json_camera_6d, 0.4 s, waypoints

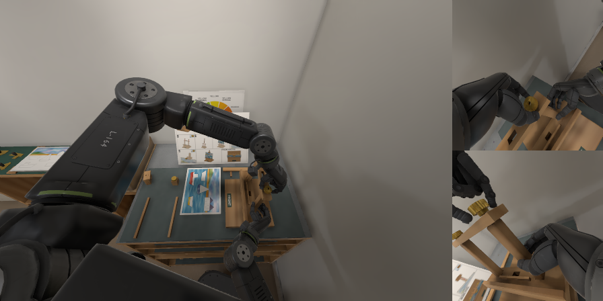R 122 211 585, -5 -53 84, 98 13 15, 15, tips 12 24 104, 18 51 105, 4 52 105, -10 52 102, -23 48 92. L 142 131 512, -22 67 71, -93 -37 6, 17, tips 13 -20 105, 12 -60 106, 6 -37 54, -8 -36 47, -18 -35 43. Base. Head 17 46. Camera 722, 0 -69 -72
{"right": {"position": [0.122, 0.211, 0.585], "rotation": [0.191, -0.834, -0.517, 0.980, 0.134, 0.146], "gripper": 0.015, "thumb": [0.012, 0.024, 0.104], "index": [0.018, 0.051, 0.105], "middle": [0.004, 0.052, 0.105], "ring": [-0.010, 0.052, 0.102], "little": [-0.023, 0.048, 0.092]}, "left": {"position": [0.142, 0.131, 0.512], "rotation": [-0.304, 0.649, -0.698, -0.928, -0.367, 0.063], "gripper": 0.017, "thumb": [0.013, -0.020, 0.105], "index": [0.012, -0.060, 0.106], "middle": [0.006, -0.037, 0.054], "ring": [-0.008, -0.036, 0.047], "little": [-0.018, -0.035, 0.043]}, "base": [0.000, 0.000, 0.000], "head": [0.290, 0.807]}

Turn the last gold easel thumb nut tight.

{"right": {"position": [0.122, 0.210, 0.585], "rotation": [0.192, -0.834, -0.516, 0.980, 0.135, 0.147], "gripper": 0.000, "thumb": [0.013, 0.045, 0.097], "index": [0.017, 0.037, 0.100], "middle": [0.003, 0.047, 0.103], "ring": [-0.010, 0.047, 0.101], "little": [-0.023, 0.048, 0.092]}, "left": {"position": [0.141, 0.131, 0.508], "rotation": [0.567, 0.667, -0.483, -0.800, 0.304, -0.518], "gripper": 0.015, "thumb": [0.013, -0.023, 0.105], "index": [0.012, -0.057, 0.106], "middle": [0.005, -0.036, 0.062], "ring": [-0.008, -0.033, 0.056], "little": [-0.017, -0.033, 0.051]}, "base": [0.000, 0.000, 0.000], "head": [0.290, 0.807]}
